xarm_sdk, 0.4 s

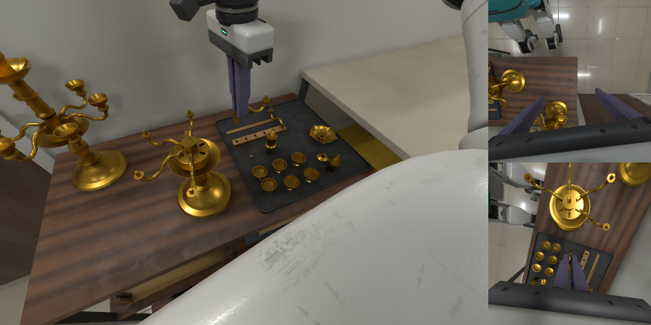R 441 -222 215, -1 -1 -100, 100 1 -1, 7. L 450 260 324, 0 0 -100, 0 100 0, 128. Base. Head -32 52. Camera 134 -40 476, 53 -33 -78, -53 -85 0
right.set_servo_cartesian([441.0, -222.2, 215.0, -179.6, 0.8, 90.6])
right.set_gripper_position(46)
left.set_servo_cartesian([449.8, 259.9, 323.6, 180.0, 0.0, -179.9])
left.set_gripper_position(850)
base.move(0.0, 0.0, 0.0)
head.move(-32.0, 51.6)

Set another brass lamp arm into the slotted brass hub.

right.set_servo_cartesian([404.3, -142.2, 250.8, -179.7, 0.8, 52.5])
right.set_gripper_position(0)
left.set_servo_cartesian([449.8, 260.2, 323.6, 180.0, 0.0, -179.9])
head.move(-31.9, 51.6)
